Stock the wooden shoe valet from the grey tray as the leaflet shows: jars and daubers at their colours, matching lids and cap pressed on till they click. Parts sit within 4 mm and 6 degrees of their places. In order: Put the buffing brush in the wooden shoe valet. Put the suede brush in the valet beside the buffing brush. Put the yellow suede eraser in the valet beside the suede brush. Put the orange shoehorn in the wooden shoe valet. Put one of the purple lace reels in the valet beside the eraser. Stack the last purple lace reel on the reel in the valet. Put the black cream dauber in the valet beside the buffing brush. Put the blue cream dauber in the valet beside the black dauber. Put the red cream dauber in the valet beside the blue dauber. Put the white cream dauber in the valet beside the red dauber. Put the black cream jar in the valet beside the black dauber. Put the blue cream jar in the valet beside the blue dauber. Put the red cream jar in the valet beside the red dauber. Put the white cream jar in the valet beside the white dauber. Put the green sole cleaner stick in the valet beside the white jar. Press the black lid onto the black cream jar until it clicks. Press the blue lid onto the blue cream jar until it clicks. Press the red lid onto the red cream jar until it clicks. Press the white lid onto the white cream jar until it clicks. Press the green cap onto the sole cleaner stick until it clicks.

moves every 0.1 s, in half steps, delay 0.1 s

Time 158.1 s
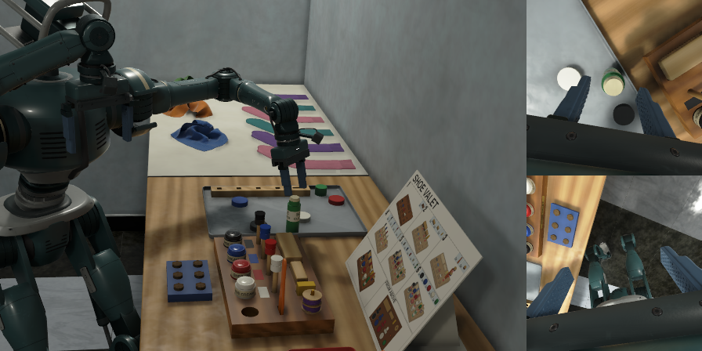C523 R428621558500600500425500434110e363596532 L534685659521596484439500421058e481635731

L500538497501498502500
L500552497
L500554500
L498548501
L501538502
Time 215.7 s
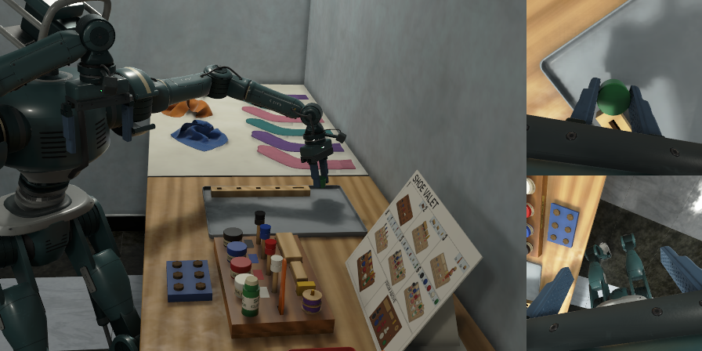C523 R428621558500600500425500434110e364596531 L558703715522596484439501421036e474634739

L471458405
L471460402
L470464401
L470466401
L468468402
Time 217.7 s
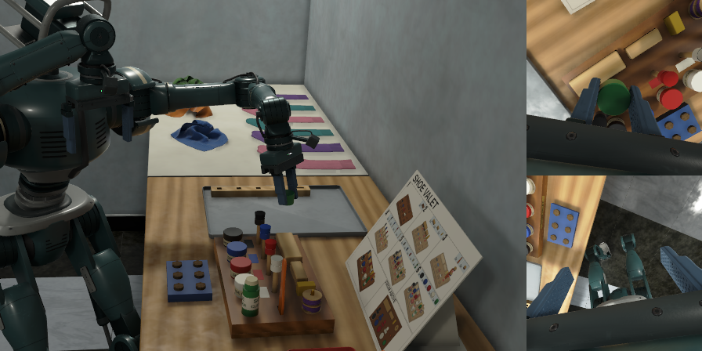C523 R428621558500600500425500434110e364596531 L525670609521596485440500420036e500628691

L469486399
L467488398
L467490398
L467496398
L469504396497498500500
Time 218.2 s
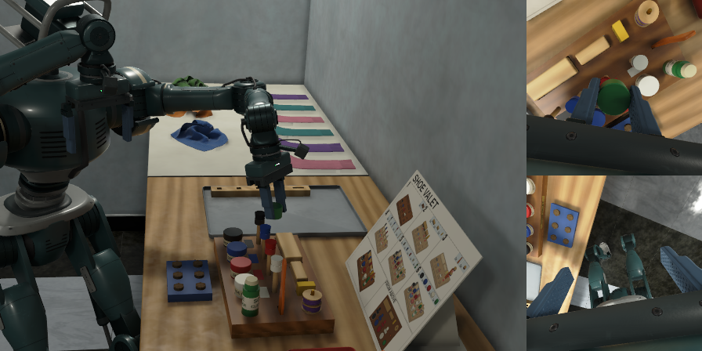C523 R428621558500600500425500434110e364596531 L516667582521597485440500420036e499624665

L469510396
L470522401
L470538408
L477556428500500500500
L485566452
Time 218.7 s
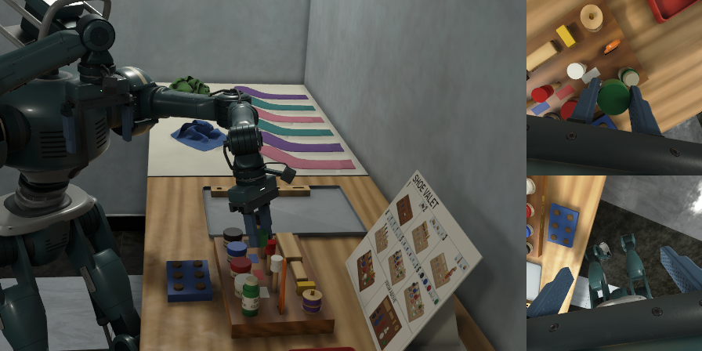C523 R428621558500600500425500434110e364596531 L508671555521597484441500419036e489626639

L495562476
L499548491
L502526499
L500510500
hold
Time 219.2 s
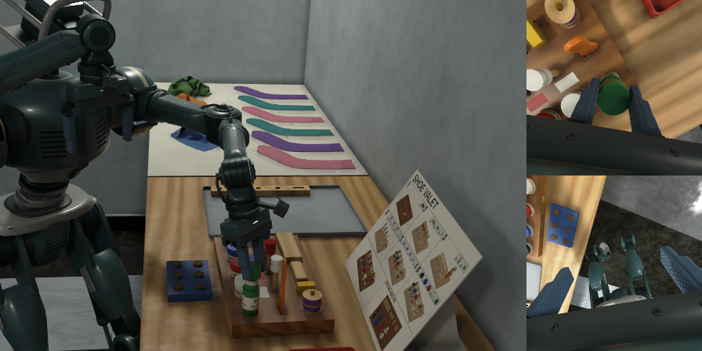C523 R428621558500600500425500434110e364596531 L506684548521597484441500419036e485632632

hold
L501502502
L501506502
L500510500
L500514500
L500520500
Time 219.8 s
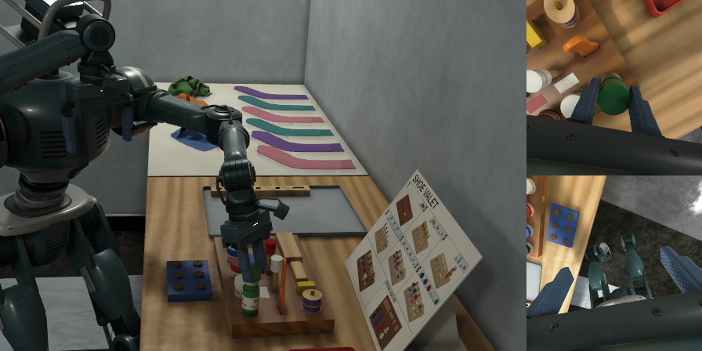C523 R428621558500600500425500434110e364596531 L506686549521597484441500419036e485633632

L500524500
L500522500
L500520500
L500520500
L500522500
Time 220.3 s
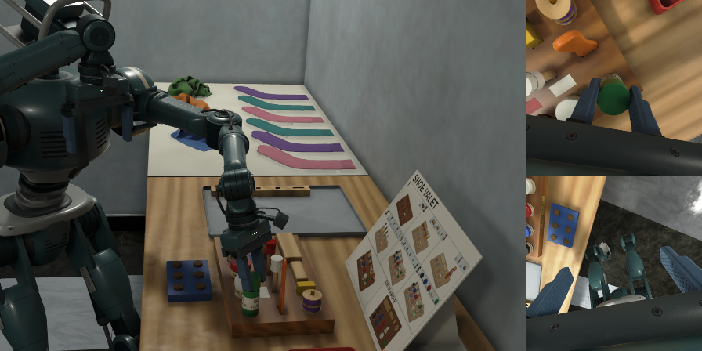C523 R428621558500600500425500434110e364596531 L506691549521596484441500419036e485636632

hold
hold
hold
L500512500
L500502500
L502496499
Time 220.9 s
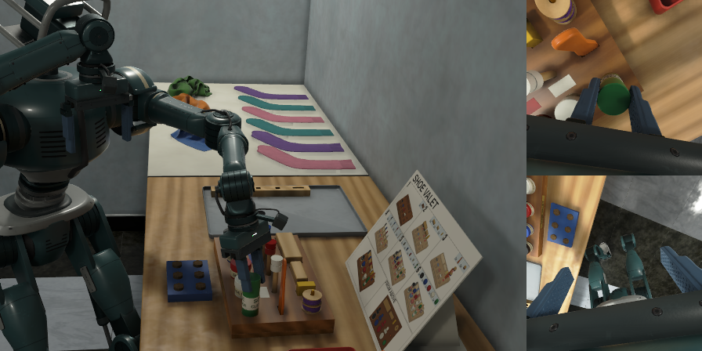C523 R428621558500600500425500434110e364596531 L506691549521596484441500419036e485636632

L500490500500500500500
L500488500
hold
hold
hold
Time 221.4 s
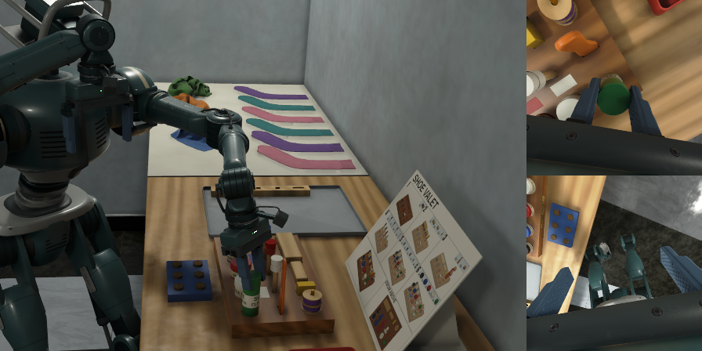C523 R428621558500600500425500434110e364596531 L506690549521596484441500419036e485635632

L500504500
L500510500
hold
hold
hold
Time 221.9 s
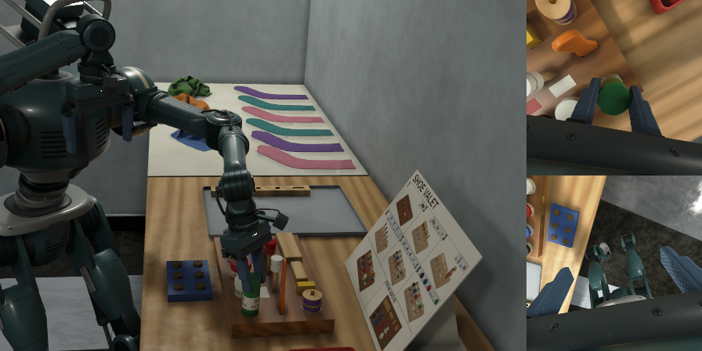C523 R428621558500600500425500434110e364596531 L506691549521596484441500419036e485636632

L500500500500500500514
hold
hold
hold
L500496500
L499472498
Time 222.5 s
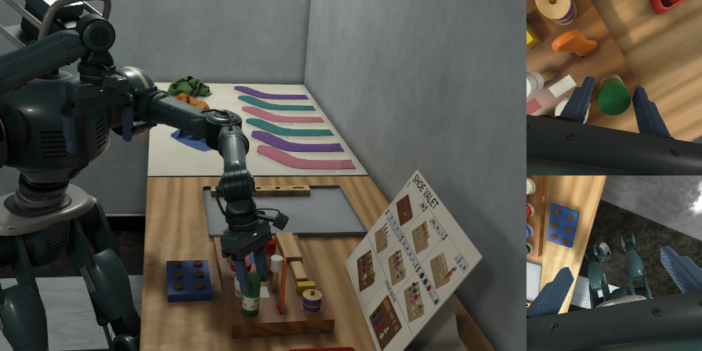C523 R428621558500600500425500434110e364596531 L506691549521596484441500419050e485636632

L499444498
L497418500
L493406500
L473406497
L449418495
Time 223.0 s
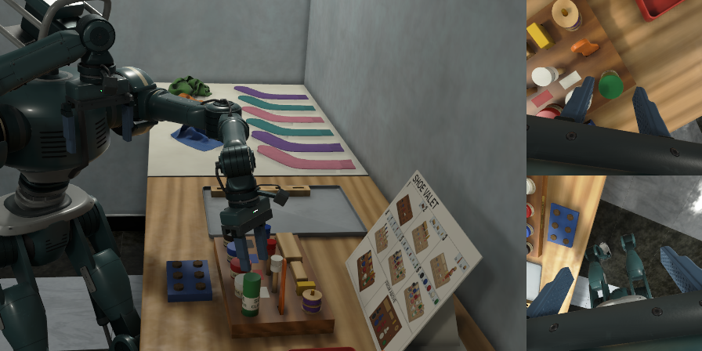C523 R428621558500600500425500434110e364596531 L505675548521596484441500419050e484628632

L433440492
L433464492
L456486495
hold
L500500500
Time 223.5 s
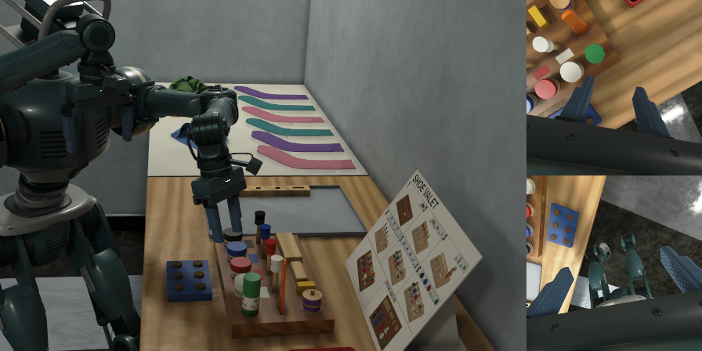C523 R428621558500600500425500434110e364596531 L491662547521596484441500419050e482620630

hold
L500500500500500500540
L500500500500500500540
L500500500500500500540
L500500500500500500540
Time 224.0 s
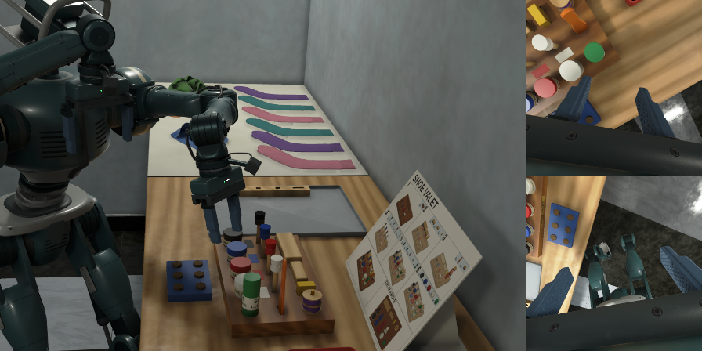C523 R428621558500600500425500434110e364596531 L491662547521596484441500419062e482620630

L500500500500500500539
hold
hold
hold
hold
